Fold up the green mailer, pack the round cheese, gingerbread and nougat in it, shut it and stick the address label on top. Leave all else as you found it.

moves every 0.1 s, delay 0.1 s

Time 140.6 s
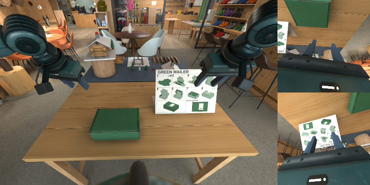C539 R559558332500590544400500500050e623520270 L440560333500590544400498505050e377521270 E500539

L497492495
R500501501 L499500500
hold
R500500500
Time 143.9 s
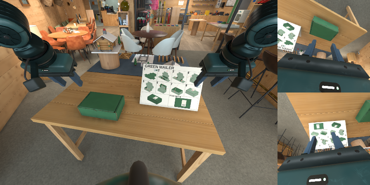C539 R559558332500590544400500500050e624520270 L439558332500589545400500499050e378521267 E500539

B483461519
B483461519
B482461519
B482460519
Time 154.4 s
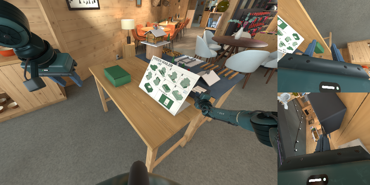C539 R608630405513519597479596484000e598571294 L439558332500590544400500499050e376521269 E500539

R501473499
R501464499
R500463497
R501460492500499500500e524468488
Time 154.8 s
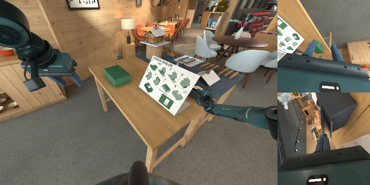C539 R608618404513519597479596484000e607560291 L439558332500590544400500499050e376521269 E500539

R502455485
R503450478499498500500
R502446474499497500500
R502445472500497500500
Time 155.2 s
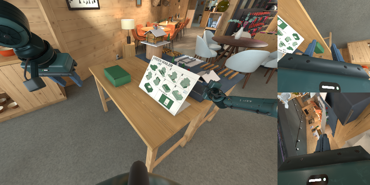C539 R608597397511520597479596483000e620545280 L439558332500590544400500499050e376521269 E500539

R499445472500497500500
R491447473500497500500
R480451473500497500500e514489468
R466458475500496500500
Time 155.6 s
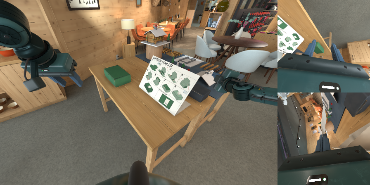C539 R606574385507519598480596483000e629536264 L439558332500590544400500499050e376521269 E500539

R454468479500495500500
R445479484500494500500
R440488487500495500500e493489515
R437493489500496499500e487488526
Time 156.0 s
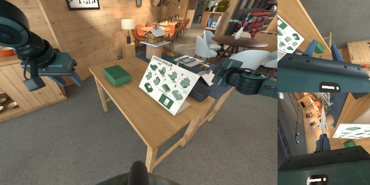C539 R585561376500519598481596481000e628532265 L439557332500590544400500499050e376521269 E500539

R438494490500496499500e484486529
R438495490500496500500e480487532
R437494490500495500500e477488533
R438496490500495500500e471488535
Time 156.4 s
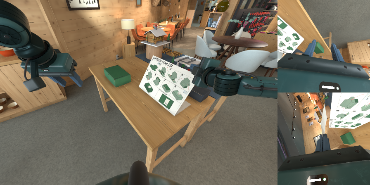C539 R557558371494519598482596480000e619527279 L439558332500590544400500499050e376521269 E500539

R438495489500496500500e466487536
R437495489500496500500e463488535
R442495490500496500500e462491531
R464497494
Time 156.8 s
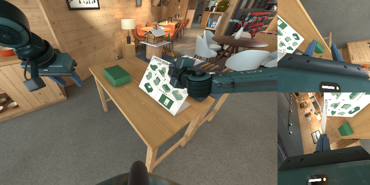C539 R530556366487519597483596479000e603522294 L439558332500590544400500499050e376521269 E500539

R488499498500499500500
hold
hold
B499501500
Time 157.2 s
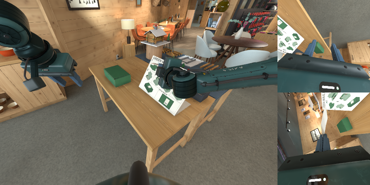C539 R524555365486519597483596479000e601522295 L439558332500590544400500499050e376521269 E500539

B498503497
B497507492
B495513487
B493518483
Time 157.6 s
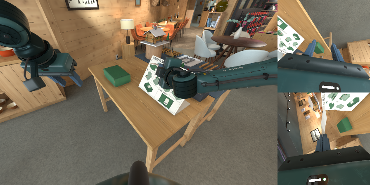C539 R524556365486519597483596478000e600522294 L439558332500590544400500499050e375521269 E500539

B491523478
B489527474
B488530471
B487533468
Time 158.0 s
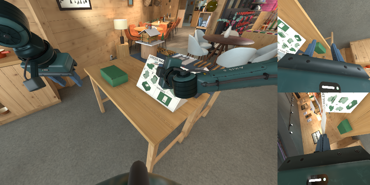C539 R524555365486519597483596478000e600522293 L439558332500590544400500499050e375521269 E500539

B487535466
B486536464
B486536464
B486537464
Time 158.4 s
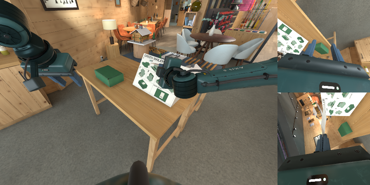C539 R524555365486519597483596479000e600522293 L439558332500590544400500499050e375521270 E500539

B486535466
B487533468
B488530471
B490527474
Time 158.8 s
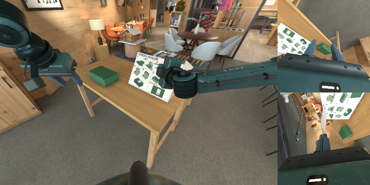C539 R524555365486519597483596479000e600522293 L439558332500590544400500499050e375521270 E500539

B491522478
B493518482
B494513487
B496508492
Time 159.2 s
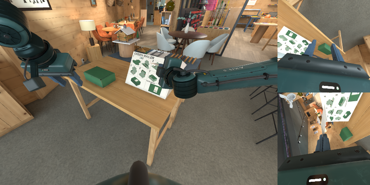C539 R524555365486519597484596479000e601522294 L439558332500590544400500499050e376521269 E500539

B499504497
B501502499
B503503499
B504505497
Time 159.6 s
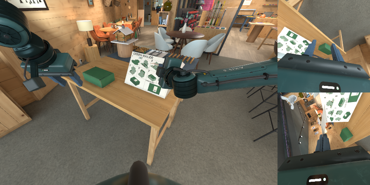C539 R524555365486519597483596479000e601522295 L439558332500590544400500499050e376521269 E500539

B505508496
B507511495
B509514495
B510515494
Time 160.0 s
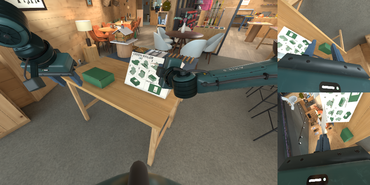C539 R524555365486519597483596479000e600522296 L439558332500590544400500499050e375521270 E500539

B511517493
B513519491
B515521491
B516523490
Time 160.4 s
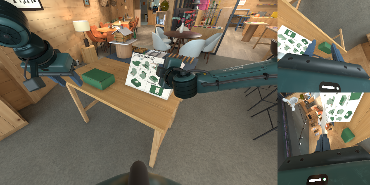C539 R524555365486519597483596479000e600522296 L439558332500590544400500499050e375521270 E500539

B517525489
B518527488
B519528488
B520529488
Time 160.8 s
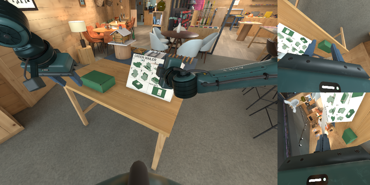C539 R524555365486519597483596479000e600522296 L439558332500590544400500499050e375521270 E500539

B522531487
B523533485
B523534485
B524535485
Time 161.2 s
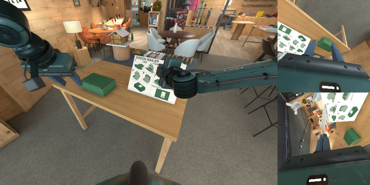C539 R524555365486519597484596478000e600522296 L439558332500590544400500499050e375521271 E500539

B525536485
B526537484
B526537484
B526538483
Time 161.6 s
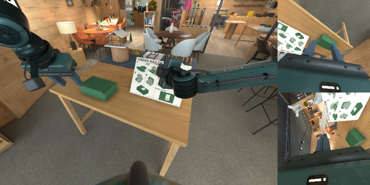C539 R524555365486519597484596478000e600522296 L439558332500590544400500499050e375521271 E500539

B527539483
B527539483
B527540483
B527540483
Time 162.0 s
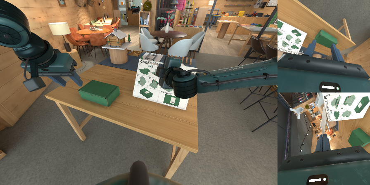C539 R524555365486519597484596478000e599522296 L439558332500590544400500499050e374521271 E500539

B528539483
B528539483
B527539483
B526538483
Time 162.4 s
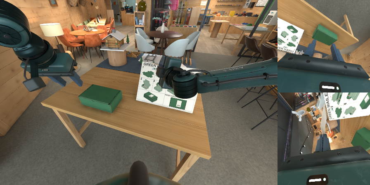C539 R524556365486519597483596478000e599522296 L439558332500590544400500499050e374521271 E500539

B525537484
B525537484
B525536485
B525535485
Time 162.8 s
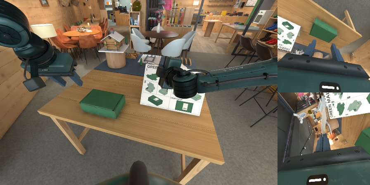C539 R524555365486519597483596479000e600522296 L439558332500590544400500499050e375521271 E500539

B524534485
B522533486
B521532486
B521530487
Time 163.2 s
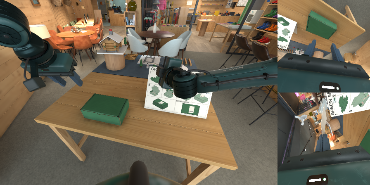C539 R524555365486519597483596478000e600522295 L439558332500590544400500499050e375521271 E500539

B520528488
B518526489
B517525489
B516524490
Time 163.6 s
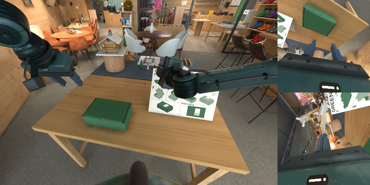C539 R524555365486519597483596478000e600522295 L439558332500590544400500499050e375521270 E500539

B515522490
B513519491
B512517492
B511515494
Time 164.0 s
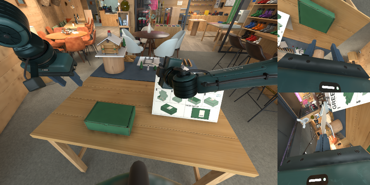C539 R524555365486519597483596478000e601522295 L439558332500590544400500499050e376521270 E500539

B509513495
B507511495
B505509496
B504507497
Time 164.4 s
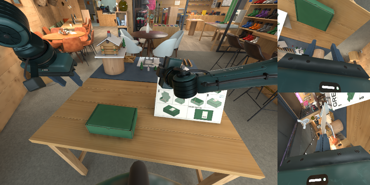C539 R524555365486519597484596478000e601522295 L439558332500590544400500499050e376521269 E500539

B503504499
hold
hold
hold
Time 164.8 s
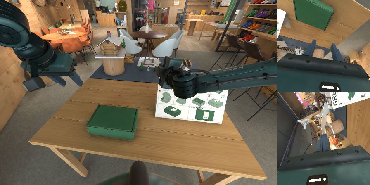C539 R524556365486519597483596478000e601522295 L439558332500590544400500499050e376521269 E500539

hold
hold
hold
hold
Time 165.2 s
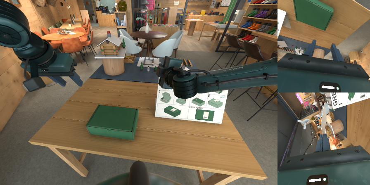C539 R524555365486519597483596479000e601522295 L439558332500590544400500499050e376521269 E500539

R481517491500495500500 L495524510494502500480
R461535483500491500500 L489547521487504501500
R453543481500489500500e471524523 L486557526484505501500
R455541481500489500500e472522520 L487556525485505501500
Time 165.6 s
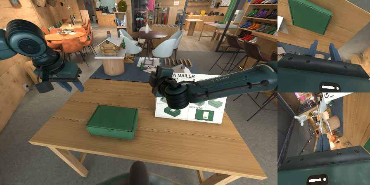C539 R510567359475519595486596477000e594529301 L436574339501596529400499504031e378526274 E500539

R456540479500488499500e469524518 L488554523486505501500
R456541478500488499500e468527516 L488554523486505501500
R455541479500489500500e468531514 L487554524486505501500
R456540479500489500500 L488550522487505501500
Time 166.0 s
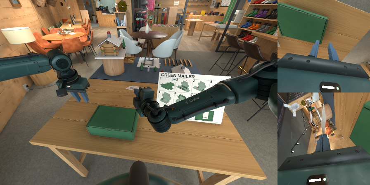C539 R491586350459519589490596475000e580541309 L430599349501600507401500512030e385533286 E500539

R456540479500488500500e467531507 L493531513492503501500
R456539479500488500500e467527505 L498509504
R458537479500489500500e467527502
R463533481500491500500e470526499
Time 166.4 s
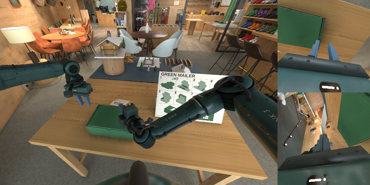C539 R472602340445519581494596474000e565553311 L428606353500600500401500514030e389536290 E500539

R476523488500494500500e481515499
R489510495500497500500e491506499 L500501500
R496504498
R499501499500499500500 L500500500
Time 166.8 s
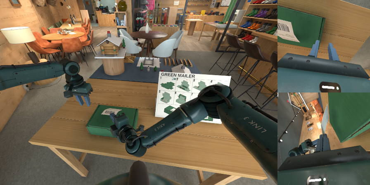C539 R465609337440519578496596474000e559559310 L428606353500600500401500514030e389536290 E500539

hold
hold
hold
hold
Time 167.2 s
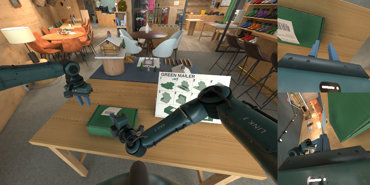C539 R465609337440519578496596474000e559559310 L428606353500600500401500514030e389536290 E500539

R500507500 L525503506
R501513499 L551507511500501500500e531501526
R502516499499501500500 L561509513e540502530
R501516499 L559509512e541504527
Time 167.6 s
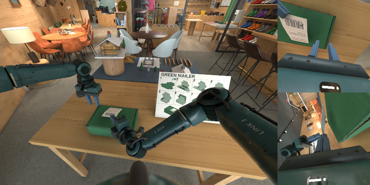C539 R465613336440519578496596473000e559562310 L445609356500600500401500515030e400537299 E500539

R499516498 L545512505e531505518
R500517498 L528515499
R499518497e500519494 L522517497
R499515497e503520493 L520518497
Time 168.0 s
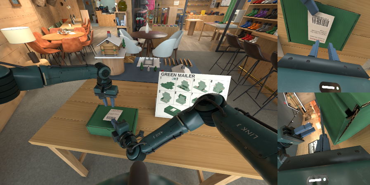C539 R465621336441519578496596473000e558568308 L461615357500600500401500515030e411540305 E500539

R501509499e503513495 L512525498
R500503500 L504531500
L500528500
L500520500
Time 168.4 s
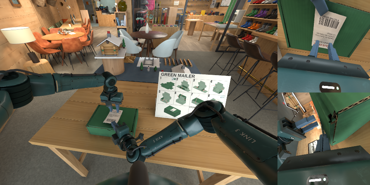C539 R465623335441519578496596473000e559571307 L465627357500600500401500515030e415546307 E500539

L500509500
R500500500
hold
hold
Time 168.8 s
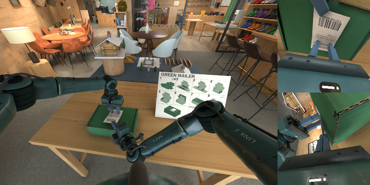C539 R465623336441519578496596473000e559571307 L465628357500600500401500515030e415547307 E500539

R500500500500500500512
hold
hold
hold
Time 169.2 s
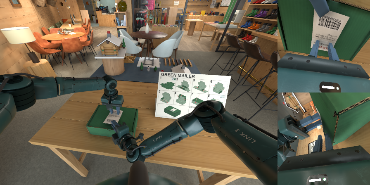C539 R465623336441519578496596473012e559571307 L465628357500600500401500515030e415547307 E500539

R504499494 L499504500
R512495484
R522491479 L499505500
R529487480e524491501
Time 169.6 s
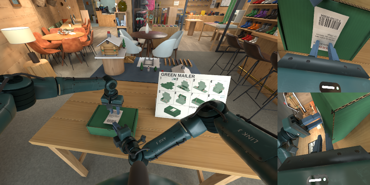C539 R470621330441519578496596473012e564571307 L465628357501600501401500515030e415547307 E500539

R535485482e534494497 L499502499
R539482483e544497492 L499495497
R532484486 L498492491
R515491493 L497493483
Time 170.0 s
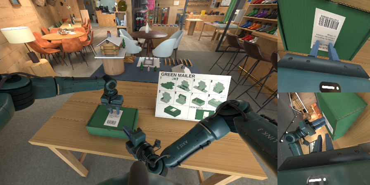C539 R485613322441519578496596473012e579568304 L464626355500600500401500515030e413546306 E500539

L496502482
L497511490
L500508495
L500496496
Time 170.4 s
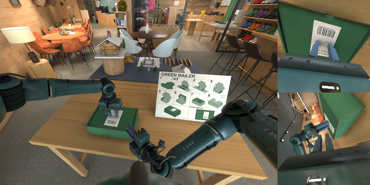C539 R486613322441519578496596474012e580568304 L463628350500600500401500515030e409546304 E500539

L499492491e495490498
L497494483e489490495
L497502483
L498511490
